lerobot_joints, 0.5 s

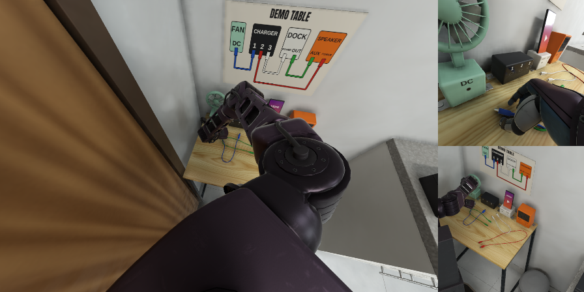R joints 66 38 -130 73 -133 69 17, 454 -377 868, 43 -18 -88, -44 -90 -3, 16, tips 12 19 104, 13 59 106, 5 36 62, -8 33 55, -18 33 49. Torso joints 856. Base. Head -42 60. Camera 100 -48 1560, 37 -33 -87, -67 -74 0
{"j1.pos": 65.8, "j2.pos": 38.0, "j3.pos": -130.1, "j4.pos": 73.4, "j5.pos": -133.0, "j6.pos": 68.7, "j7.pos": 16.9, "grip.pos": 20, "thumb_x.pos": 12.1, "thumb_y.pos": 19.2, "thumb_z.pos": 103.7, "index_x.pos": 13.0, "index_y.pos": 59.0, "index_z.pos": 105.7, "middle_x.pos": 5.3, "middle_y.pos": 36.4, "middle_z.pos": 62.1, "ring_x.pos": -8.4, "ring_y.pos": 33.4, "ring_z.pos": 55.2, "little_x.pos": -17.7, "little_y.pos": 33.0, "little_z.pos": 49.3, "t1.pos": 856.3, "forward.pos": 0.0, "left.pos": 0.0, "turn_left.pos": 0.0, "pan.pos": -42.5, "tilt.pos": 60.3}

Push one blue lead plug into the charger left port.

{"j1.pos": 67.5, "j2.pos": 39.2, "j3.pos": -130.1, "j4.pos": 76.2, "j5.pos": -133.0, "j6.pos": 70.1, "j7.pos": 16.9, "grip.pos": 19, "thumb_x.pos": 12.1, "thumb_y.pos": 19.7, "thumb_z.pos": 104.5, "index_x.pos": 12.8, "index_y.pos": 59.2, "index_z.pos": 105.6, "middle_x.pos": 5.3, "middle_y.pos": 36.7, "middle_z.pos": 61.9, "ring_x.pos": -8.5, "ring_y.pos": 33.7, "ring_z.pos": 54.7, "little_x.pos": -17.8, "little_y.pos": 32.9, "little_z.pos": 50.1, "t1.pos": 856.3, "forward.pos": 0.0, "left.pos": 0.0, "turn_left.pos": 0.0, "pan.pos": -42.3, "tilt.pos": 60.2}
